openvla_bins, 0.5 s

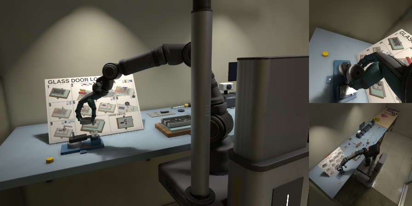R -272 62 819, -4 100 1, -93 -4 35, 45, tips 13 7 104, 20 65 105, 5 66 105. Base. Camera 339, -4 -98 -21

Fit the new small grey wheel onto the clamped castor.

96 146 118 128 128 128 98 128 128 128 128 128 128 128 128 128 128 128 128
